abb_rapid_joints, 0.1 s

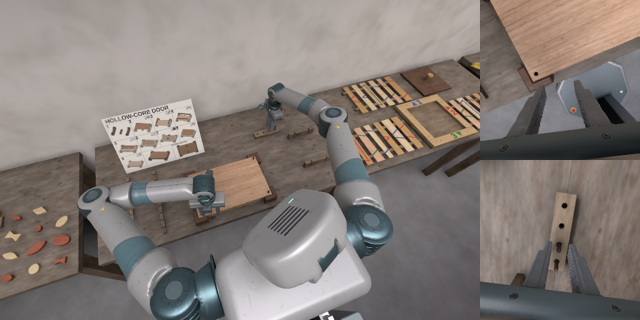R joints 81 28 -101 47 95 -73 -70, 778 -332 874, 0 0 -100, 100 0 0, 28. L joints 71 34 -88 140 73 -96 90, 373 122 949, 0 0 -100, -26 -97 0, 49. Torso joints 786. Base. Camera 34 126 1904, 49 -19 -85, -33 -94 2
T_ROB_R: MoveAbsJ [80.8,27.7,-101.2,47.2,94.7,-72.8,-70.5], vmax, fine, tool0;
T_ROB_R: g_MoveTo 28.0;
T_ROB_L: MoveAbsJ [71.4,34.3,-88.5,140.3,72.9,-96.2,89.8], vmax, fine, tool0;
T_ROB_L: g_MoveTo 49.4;
Set_torso [786.2];
Set_base [0.0,0.0,0.0];

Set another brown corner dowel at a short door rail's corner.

T_ROB_R: MoveAbsJ [80.8,27.7,-101.2,47.1,94.8,-72.9,-70.5], vmax, fine, tool0;
T_ROB_R: g_MoveTo 0.7;
Set_base [0.1,0.0,0.0];
